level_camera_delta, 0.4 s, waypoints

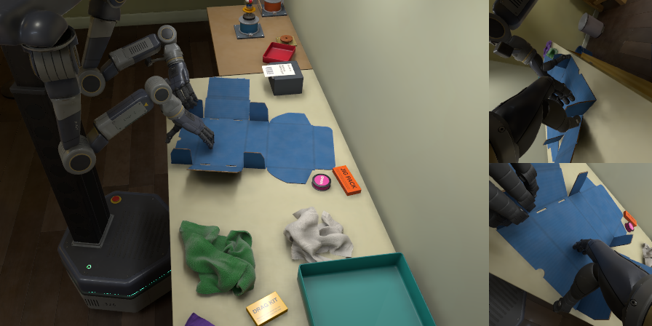R -181 1009 1153, -19 98 -3, 97 19 17, 96, tips 15 -21 118, 21 114 119, 4 117 120, -13 116 116, -28 113 96. L -190 973 1317, 49 86 -13, 12 8 99, 33, tips 15 -21 124, 21 -68 125, 4 -69 125, -12 -69 122, -27 -71 109. Base. Camera 1034, 0 69 72, 100 0 0

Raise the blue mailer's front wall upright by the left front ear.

R495511499499499506500t501499500i500500500m501500502r500500500l500500500 L508512499500500500488t500494500i500505500m500506500r500510500l500511500 B500500500
